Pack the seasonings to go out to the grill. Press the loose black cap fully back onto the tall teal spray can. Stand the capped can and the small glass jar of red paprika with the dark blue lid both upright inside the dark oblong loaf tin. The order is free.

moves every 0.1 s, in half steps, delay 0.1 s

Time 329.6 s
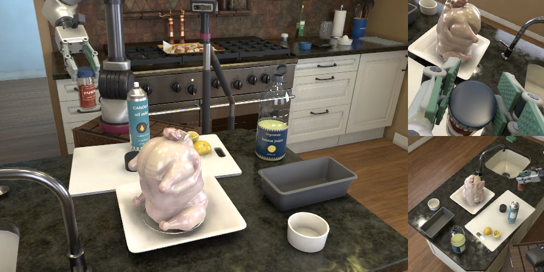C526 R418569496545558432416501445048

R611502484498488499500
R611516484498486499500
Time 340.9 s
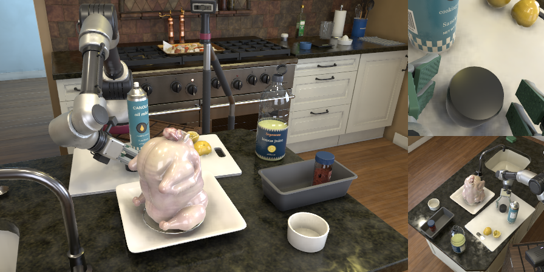C526 R446639496553564555572500431088

R501498503
R501498503500500500465
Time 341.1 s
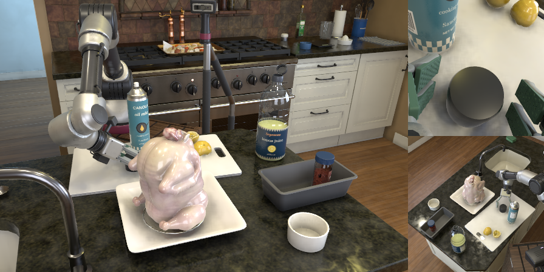C526 R446639496553564555572500431083

hold
hold
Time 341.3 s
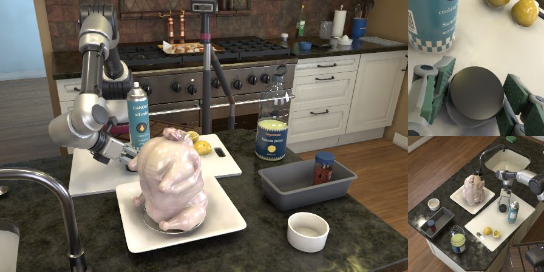C526 R446639496553564555572500431057

hold
hold
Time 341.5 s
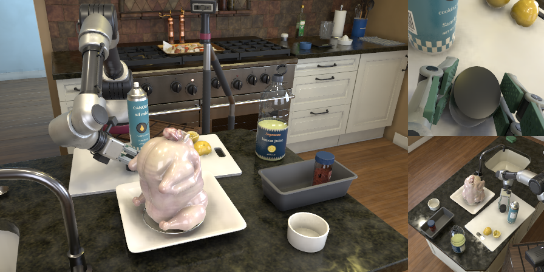C526 R446639496553564555572500431052

R499498502500500500495
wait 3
R501476503
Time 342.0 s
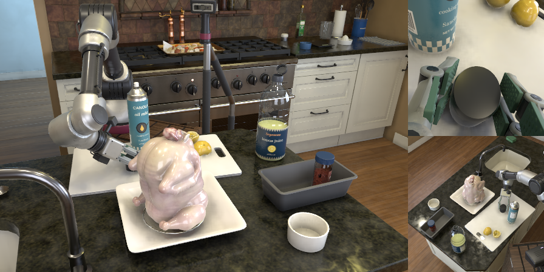C526 R446639496553564555572500431052

R501452503
R501424503499500502500
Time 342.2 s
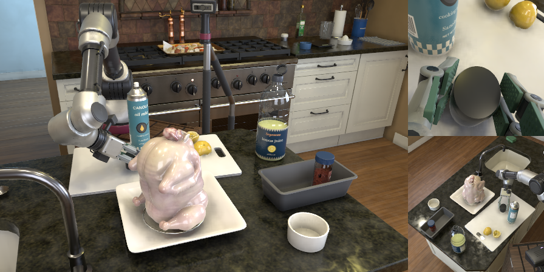C526 R446636496553564555572500431052

R499406502500502500500
R501392503
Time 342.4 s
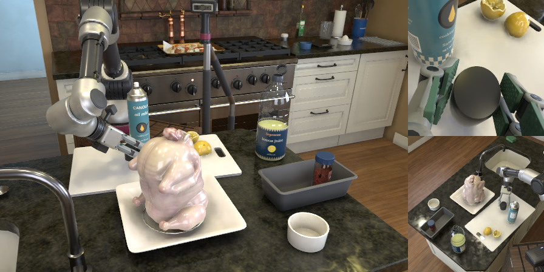C526 R446627496553565555572500431052

R499388504501504498500
R499384504502504501500
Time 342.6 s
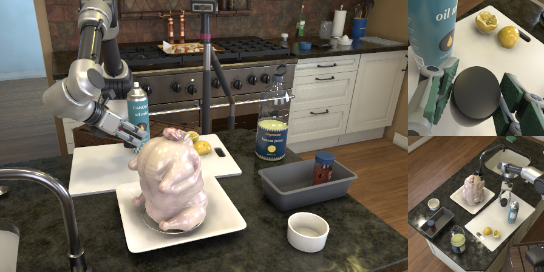C526 R446616496554565554571500430052

R494384508502504501500
R490388519501504498500
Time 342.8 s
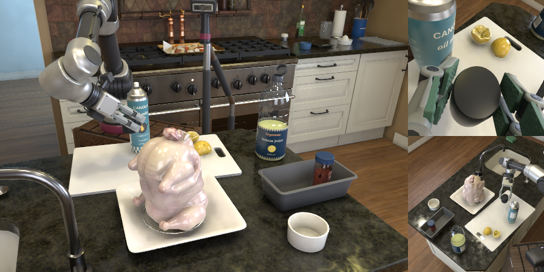C526 R445604496554565553570501428052

R479394532501504498500
R469406547501504498500
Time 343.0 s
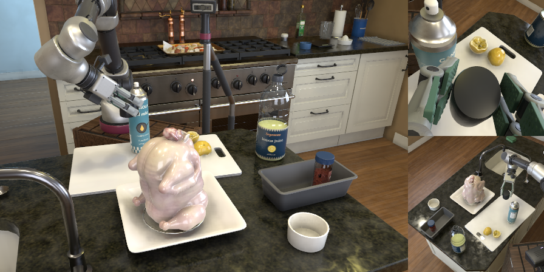C526 R444592499555565552569500427052

R464420555501504498500
R464438555
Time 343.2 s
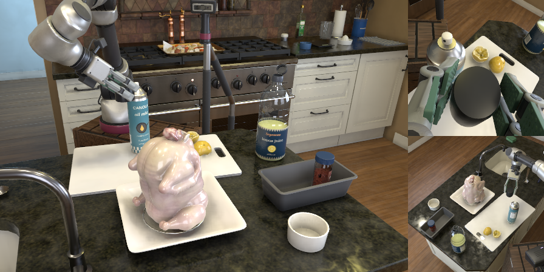C526 R440583504556565551567500426052

R467454550502502501500
R475470538
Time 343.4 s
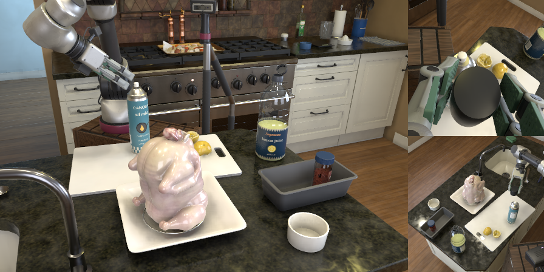C526 R436577509557565551566500425052

R482480527
R490488515
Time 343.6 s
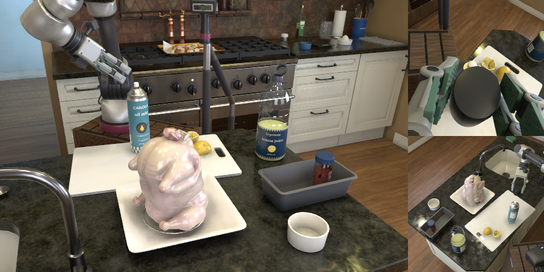C526 R434574513557565551566500425052

hold
hold
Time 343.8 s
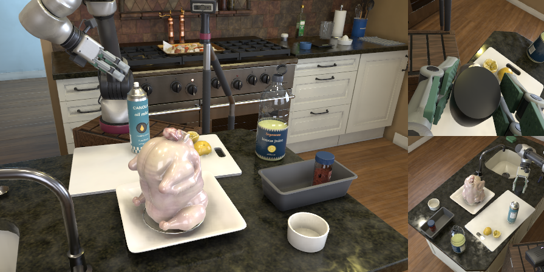C526 R433574514557565551566501425052

hold
R516498515498500499500
R533500529
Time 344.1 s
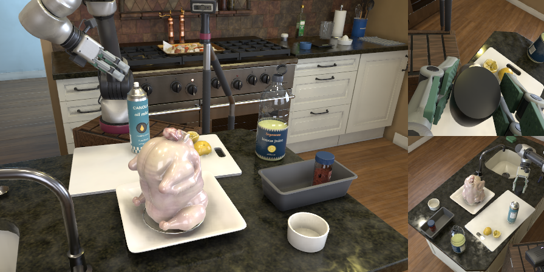C526 R433574514557565551566501425052

R552506544
R559516549
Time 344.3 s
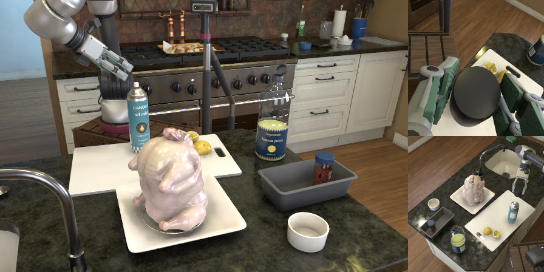C526 R436574517557565551566500425052

R544532539
R523548523
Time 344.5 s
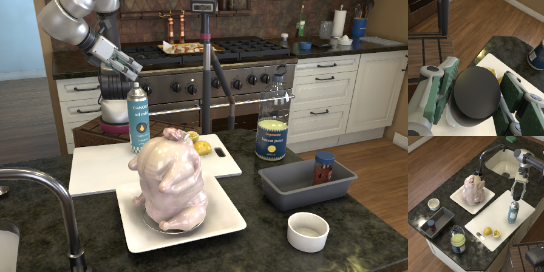C526 R443576522557565551566500425052

R511546509
R504536505500500500500
